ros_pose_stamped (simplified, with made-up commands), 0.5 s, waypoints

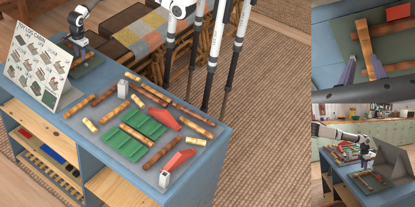R 655 -332 73, 0 2 -100, 5 -100 -2, 37. Base. Camera 1653 1036 1360, -55 -46 -70, -67 74 5
pose: {position: {x: 0.6549, y: -0.3319, z: 0.0725}, orientation: {x: -1.000, y: -0.027, z: 0.001, w: 0.008}}
gripper: {position: 0.0367}
base: {forward: 0.0000, left: 0.0000, turn_left: 0.000}

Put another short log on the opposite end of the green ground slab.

pose: {position: {x: 0.6750, y: -0.1481, z: 0.1160}, orientation: {x: -1.000, y: -0.022, z: 0.003, w: 0.008}}
gripper: {position: 0.0397}
base: {forward: 0.0001, left: 0.0000, turn_left: 0.000}
